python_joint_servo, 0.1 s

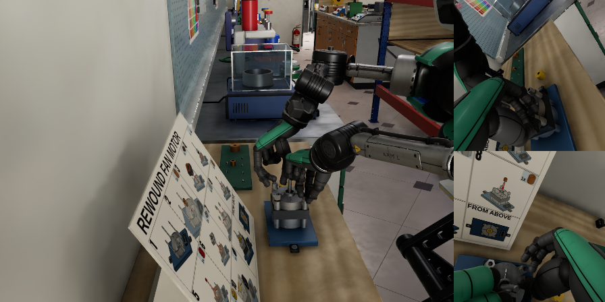R joints 102 32 -86 110 67 -93 98, 493 -30 958, -14 14 -98, 93 -33 -18, 14, tips 15 30 125, 24 64 126, 6 53 120, -10 40 66, -21 39 58. L joints 122 55 -114 123 108 -31 -24, 435 33 953, 16 -16 -97, -17 97 -19, 4, tips 19 -36 123, 25 -61 125, 5 -50 120, -10 -42 56, -22 -42 51. Torso joints 211. Base. Camera 573 762 1363, 3 -92 -39, -100 -2 -3
right.servo_j([1.787, 0.559, -1.509, 1.914, 1.167, -1.620, 1.710])
right.gripper.move(0.014)
right.move_thumb(0.015, 0.030, 0.125)
right.move_index(0.024, 0.064, 0.126)
right.move_middle(0.006, 0.053, 0.120)
right.move_ring(-0.010, 0.040, 0.066)
right.move_little(-0.021, 0.039, 0.058)
left.servo_j([2.122, 0.966, -1.990, 2.151, 1.892, -0.544, -0.423])
left.gripper.move(0.004)
left.move_thumb(0.019, -0.036, 0.123)
left.move_index(0.025, -0.061, 0.125)
left.move_middle(0.005, -0.050, 0.120)
left.move_ring(-0.010, -0.042, 0.056)
left.move_little(-0.022, -0.042, 0.051)
torso.move(0.211)
base.move(0.000, 0.000, 0.000)

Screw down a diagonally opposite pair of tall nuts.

right.servo_j([1.780, 0.560, -1.512, 1.909, 1.168, -1.611, 1.702])
right.gripper.move(0.021)
right.move_thumb(0.015, 0.031, 0.125)
right.move_index(0.024, 0.064, 0.125)
right.move_middle(0.007, 0.070, 0.127)
right.move_little(-0.021, 0.040, 0.059)
left.servo_j([2.121, 0.960, -1.990, 2.151, 1.892, -0.548, -0.419])
left.gripper.move(0.019)
left.move_thumb(0.015, -0.029, 0.124)
left.move_index(0.024, -0.063, 0.125)
left.move_middle(0.007, -0.067, 0.126)
left.move_ring(-0.010, -0.041, 0.062)
left.move_little(-0.021, -0.040, 0.057)
